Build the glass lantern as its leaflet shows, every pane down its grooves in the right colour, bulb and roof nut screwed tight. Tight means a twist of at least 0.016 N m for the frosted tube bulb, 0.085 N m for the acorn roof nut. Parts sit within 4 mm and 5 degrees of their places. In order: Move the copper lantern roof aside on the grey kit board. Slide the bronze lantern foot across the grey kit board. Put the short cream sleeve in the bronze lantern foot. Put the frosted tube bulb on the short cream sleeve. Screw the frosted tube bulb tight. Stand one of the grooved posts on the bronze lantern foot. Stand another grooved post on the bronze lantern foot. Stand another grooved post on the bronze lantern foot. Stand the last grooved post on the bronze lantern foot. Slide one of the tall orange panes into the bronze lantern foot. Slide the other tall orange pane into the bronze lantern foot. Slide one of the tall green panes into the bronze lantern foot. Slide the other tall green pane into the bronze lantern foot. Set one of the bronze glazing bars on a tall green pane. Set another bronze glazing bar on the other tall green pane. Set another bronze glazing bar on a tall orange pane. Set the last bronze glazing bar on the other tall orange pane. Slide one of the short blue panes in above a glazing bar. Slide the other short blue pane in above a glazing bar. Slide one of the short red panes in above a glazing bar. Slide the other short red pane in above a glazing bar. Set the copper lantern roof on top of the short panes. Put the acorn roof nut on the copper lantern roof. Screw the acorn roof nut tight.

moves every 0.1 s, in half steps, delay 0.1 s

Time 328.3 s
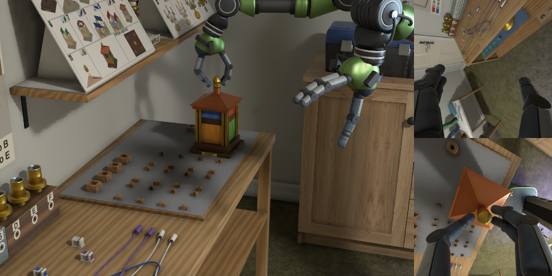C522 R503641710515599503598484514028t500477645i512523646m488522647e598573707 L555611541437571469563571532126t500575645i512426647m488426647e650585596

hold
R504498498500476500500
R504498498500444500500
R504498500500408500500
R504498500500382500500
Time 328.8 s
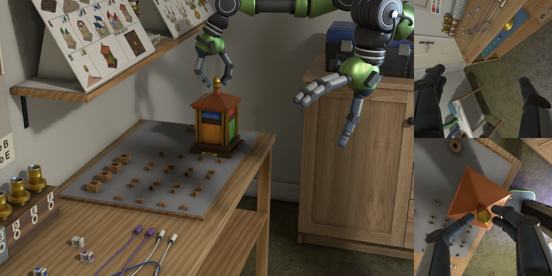C522 R503641710515599505595484526030t500476645i512523646m488523647e598573708 L555611541437571469563571532126t500575645i512426647m488426647e650585596

R504498498498366501500
R504496498498358501500
R504496498498356501500
R502496499498356501500
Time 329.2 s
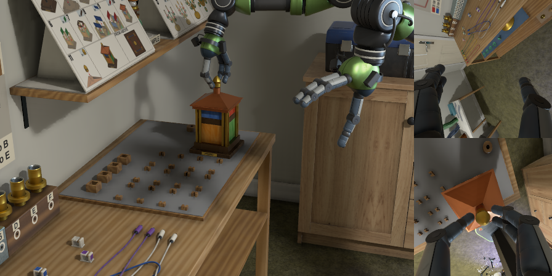C522 R504641710509599514554483583030t500476645i512523646m488523647e594571710 L555611541437571469563571532126t500575645i512426647m488426647e650585596

R504496498497356499500
R504496498497356499500
R504498500497356499500
R505498502499356498500
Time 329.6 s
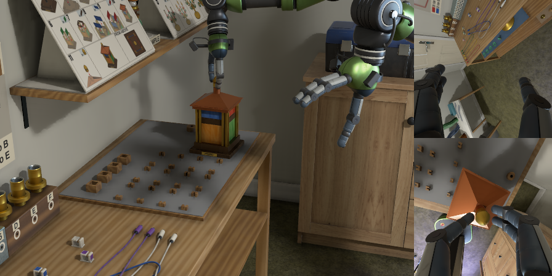C522 R504640710495599516474483595030t500476645i512523646m488523647e587566711 L555611541437571469563571532126t500575645i512426647m488426647e650585596

R505498502499356498500
R505496502499356498500
R505496502499356498500
R505498502501356497500
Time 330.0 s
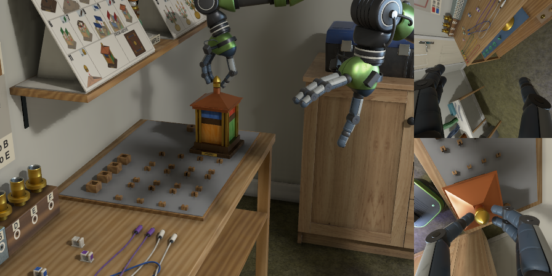C522 R504640711485599507412483544030t500476645i512523646m488523647e580561709 L555611541437571469563571532126t500575645i512426647m488426647e650585596

R503498503502356499500
R502498504502356499500
R502498504502356499500
R501496502502356499500
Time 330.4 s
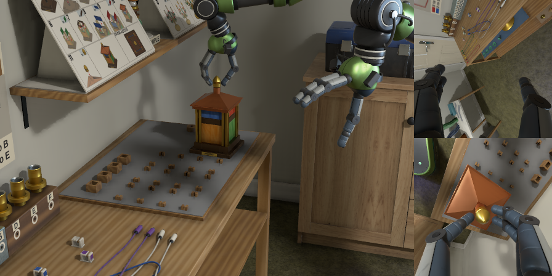C522 R504640711485599494408484464030t500476645i512523646m488523647e580560707 L555611541437571469563571532126t500575645i512426647m488426647e650585596

R503498501502356499500
R501498502500356500500
R501500502500354500500
R501498502501356502500
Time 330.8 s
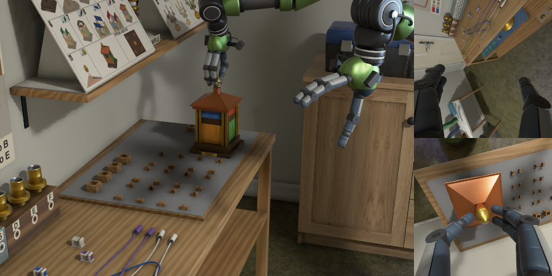C522 R503640711495599484466483407030t500476645i512523646m488523647e585565705 L555611541437571469563571532126t500575645i512426647m488426647e650585596

R500498500503360503500
R500498500502370504500t500501500i500499500m500498500
R501498502501402502500t500504500i500496500m500495500
R501498502501444502500
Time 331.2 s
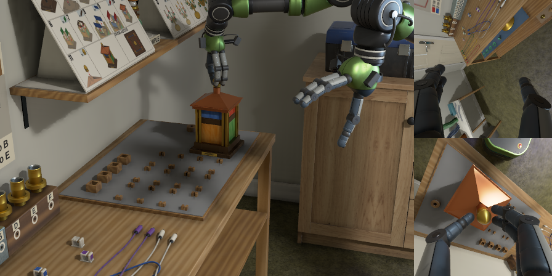C522 R503640711508599486545484412029t500476645i512523646m488523647e593570705 L555611541437571469563571532126t500575645i512426647m488426647e650585596

R501498502t500504500i500496500m500495500
Rt500504500i500496500m500495500
Rt500504500i500495500m500495500
Rt500504500m500495500
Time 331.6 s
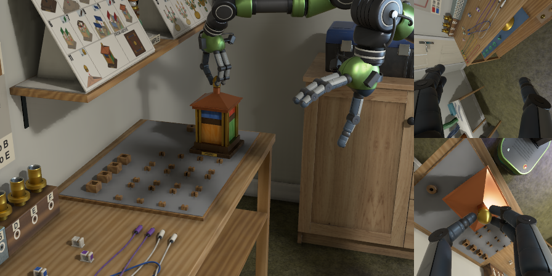C522 R503640711510599488565484425020t500481645i512519646m488518647e595571705 L555611541437571469563571532126t500575645i512426647m488426647e650585596

Rt500500501i500499500m500499500
Rt500503499i500498499m500497499
Rt500506497i500495498m500495497
Rt500508496i500494497m500493497
R503500501500522500500t500507497
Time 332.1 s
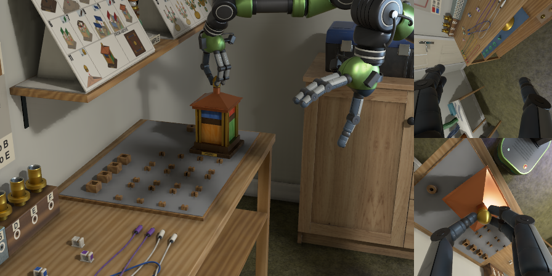C522 R503640711510599488565484425017t500483645i512517647m488516647e595572705 L555611541437571469563571532126t500575645i512426647m488426647e650585596

R504498500500554500500t500507498i500493498m500493498
R504498500500592500500
R505498502500618500500m500493498
R505498502500634500500
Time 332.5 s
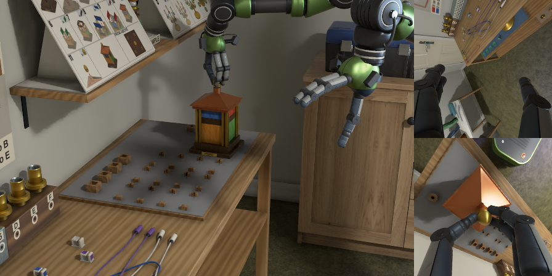C522 R503640711507599486544484411015t500483645i512516646m488515646e593570705 L555611541437571469563571532126t500575645i512426647m488426647e650585596

R507498501502640499500
R507498501501642497500
R506498499501644497500
R506498499499644498500
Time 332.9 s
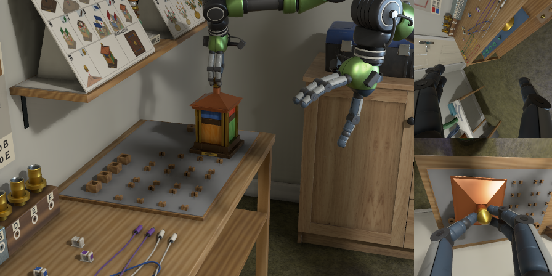C522 R504640711494599485468484407015t500483645i512516646m488515646e587566704 L555611541437571469563571532126t500575645i512426647m488426647e650585596

R506498499499644498500
R506498499499642498500
R504498498499642498500
R504498498499642498500
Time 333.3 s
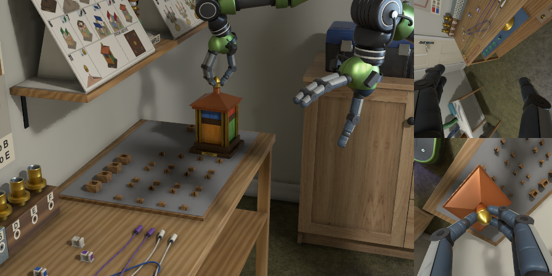C522 R504640710485599494409483462015t500483645i512516646m488515646e581561706 L555611541437571469563571532126t500575645i512426647m488426647e650585596

R503498497499644498500
R503498497499644498500
R503498497499644498500
R501498497498644501500
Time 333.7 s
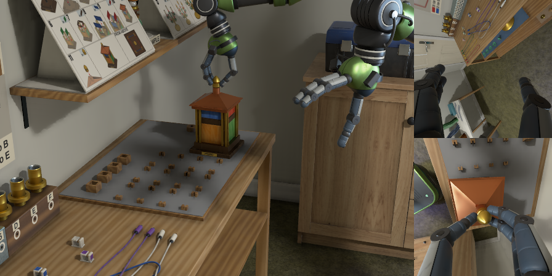C522 R504640710485599507411484542015t500483645i512516646m488515646e580560709 L555611541437571469563571532126t500575645i512426647m488426647e650585596

R502498499498644501500
R500498500498644501500
R500498500498644501500
R499498498498642501500
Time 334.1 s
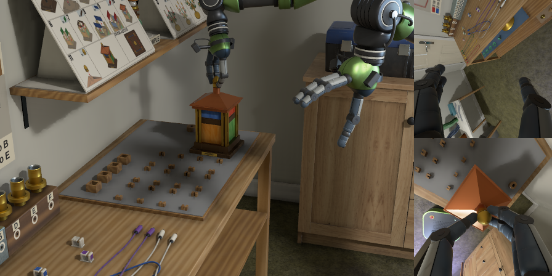C522 R504640710496599516471484594015t500483645i512516646m488515647e586565711 L555611541437571469563571532126t500575645i512426647m488426647e650585596

R500498500498642501500
R500498500500642500500
R500498500501644502500
R500498500501638502500
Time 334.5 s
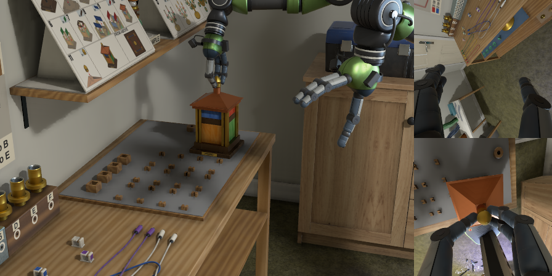C522 R503640710509599514551484585015t500483645i512516646m488515647e593570710 L555611541437571469563571532126t500575645i512426647m488426647e650585596

R500498500501630502500
R498498501499598503500
hold
R500498500501522502500
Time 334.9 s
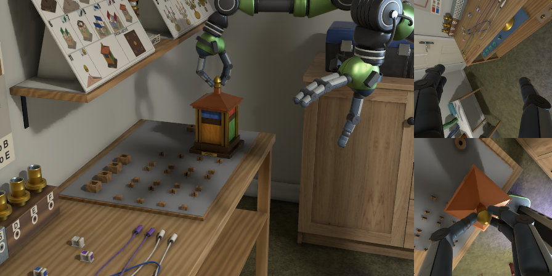C522 R503641710516599504595484528015t500483645i512516646m488515647e597573708 L555611541437571469563571532126t500575645i512426647m488426647e650585596

hold
hold
hold
Rt500505499i500496499m500496499
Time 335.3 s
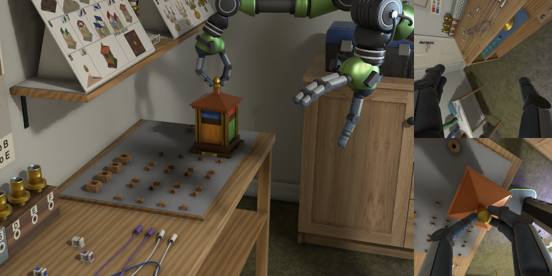C522 R503641710515599503597484518015t500483645i512516646m488515647e598573708 L555611541437571469563571532126t500575645i512426647m488426647e650585596

Rt500501500i500499500m500499500
Rt500499500i500501500m500501500
Rt500497500i500502500m500502500
Rt500496500i500503500m500504500
Rt500495500i500505500m500507500
Ri500505499m500507499
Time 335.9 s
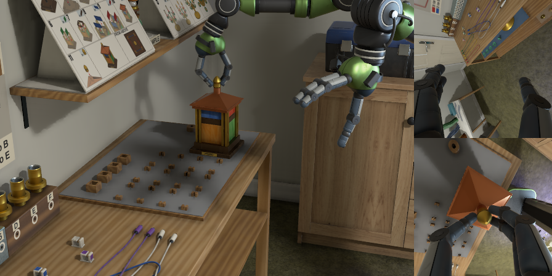C522 R503640710515599503597484518020t500481645i512518647m488517647e598573708 L555611541437571469563571532126t500575645i512426647m488426647e650585596

Rt500497500i500504499m500504499
Ri500502500
hold
R503498501500492500500
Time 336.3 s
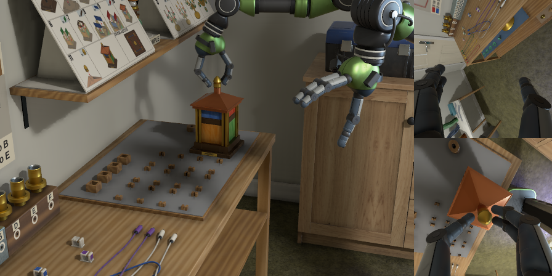C522 R503640710515599503597484518029t500476645i512523646m488523646e598573708 L555611541437571469563571532126t500575645i512426647m488426647e650585596

R504498498500462500500
R504498498500428500500
R504498498500394500500
R504498498498374501500
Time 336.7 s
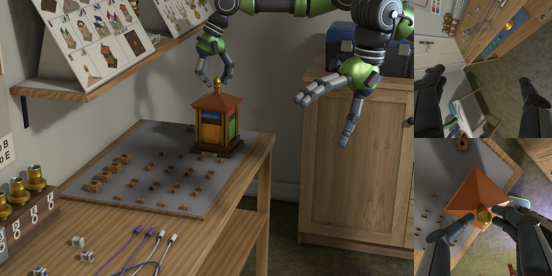C522 R503640710515599507589484542030t500476645i512523647m488523646e597573708 L555611541437571469563571532126t500575645i512426647m488426647e650585596

R504498498498362501500
R504498498498358501500
R504498498498356501500
R504498498498356501500
